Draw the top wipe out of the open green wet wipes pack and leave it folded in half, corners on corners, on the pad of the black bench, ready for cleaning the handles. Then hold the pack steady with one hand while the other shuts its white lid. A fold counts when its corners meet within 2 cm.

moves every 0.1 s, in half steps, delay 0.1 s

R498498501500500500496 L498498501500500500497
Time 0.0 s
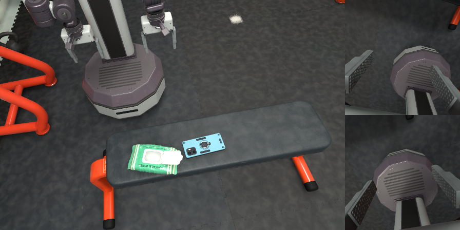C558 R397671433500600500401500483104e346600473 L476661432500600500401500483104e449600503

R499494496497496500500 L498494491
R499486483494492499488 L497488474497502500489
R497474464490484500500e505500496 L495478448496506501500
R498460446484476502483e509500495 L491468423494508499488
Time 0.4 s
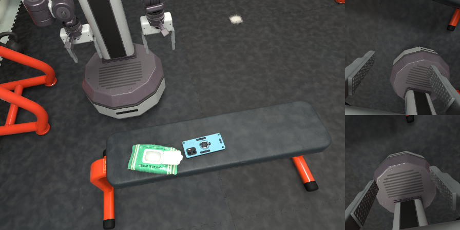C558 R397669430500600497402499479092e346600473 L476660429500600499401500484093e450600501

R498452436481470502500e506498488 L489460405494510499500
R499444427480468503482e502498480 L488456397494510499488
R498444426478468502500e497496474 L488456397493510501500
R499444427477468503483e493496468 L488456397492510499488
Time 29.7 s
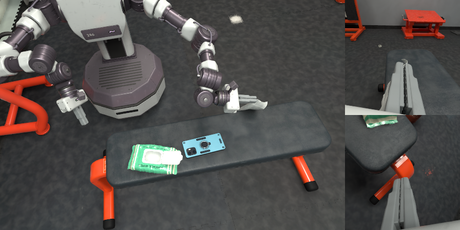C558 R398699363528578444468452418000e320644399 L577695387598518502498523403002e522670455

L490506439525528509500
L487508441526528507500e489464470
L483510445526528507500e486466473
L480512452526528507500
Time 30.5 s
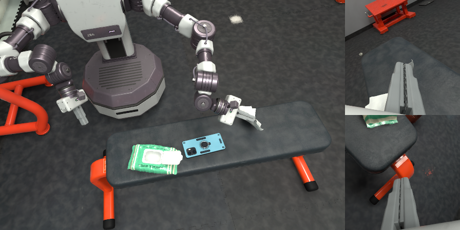C558 R398699363528577443468452418000e320644399 L571700365591533475460554425002e519658447

L477518470528526506500
L475518471528526506500
L475520474528526506500
L475522474528526506500
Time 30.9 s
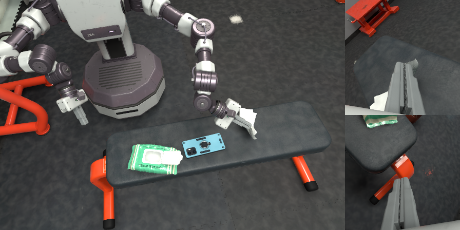C558 R398699363528577444468452418000e320644399 L567705359584542466446564446002e519655445

L476524476528526506500
L476524478526526505500
L476522478525528503500
L477522480527528502500
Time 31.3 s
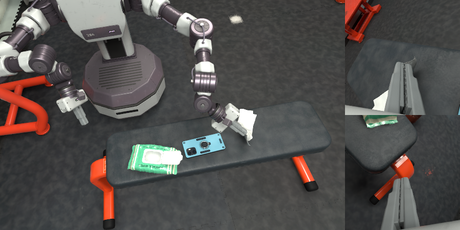C558 R398699363528577444468452418000e320644399 L562710354576552461436571470002e517653443

L478524482527528502500e486490483
L476526483524528502500
L476526483524530502500
L478528484526530500500
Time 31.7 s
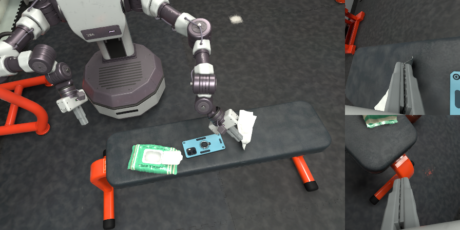C558 R398699363528577443468452418000e320644399 L558716350567560457432573496002e516651441

L478526484526528500500
L477526487526528500500
L477526487524528502500
L479528489524528502500
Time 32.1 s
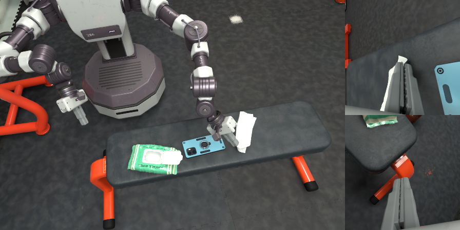C558 R398699363528577444468452418000e320644399 L553722347558569456434571524002e513651438

L480526490524526502500
L484518492518520501500
L488512494513514500500
hold
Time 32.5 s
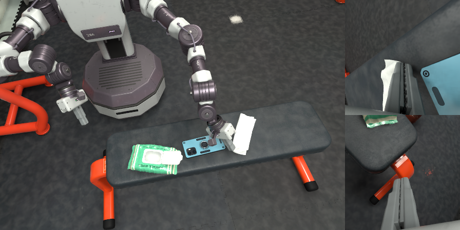C558 R398699362528578444468452418000e320644399 L550727344550576458439565544002e507652433

L496500501
L500496503500500500500
hold
hold
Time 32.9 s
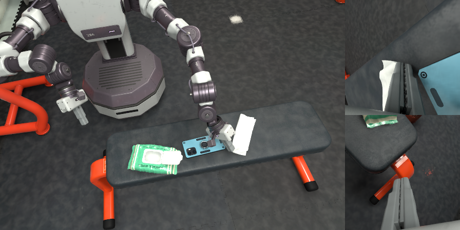C558 R398699363528577444468452418000e320644399 L549728344549577458439564547002e506653432

hold
L498492504494496499500
L501486507490490500500
L503478510483482501500
L503472510477476500500
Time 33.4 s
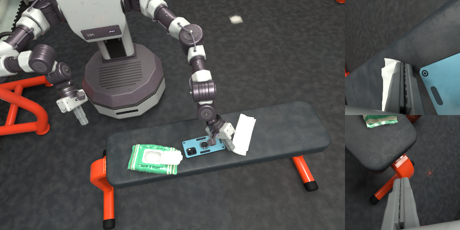C558 R398699363528577444468452418000e320644399 L550726345551575457437566541002e508652434

L504470512474474500500
L505470513474472500500
L507470515476472501500
L507470515476472501500e508498507
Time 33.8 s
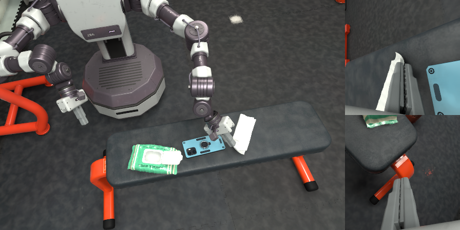C558 R398699363528577444468452418000e320644399 L551720347559567455432571516002e513652439

L508468517474472500500
L508468519474472500500
L506472518473476501500
L505474516470480501500
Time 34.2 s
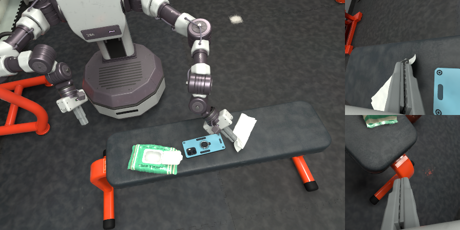C558 R398699363528578444468452418000e320644399 L552715351567559456431571490002e516652441

L507476515468480502500
L505476516467482503500
L506476518467482503500
L508476519467482503500
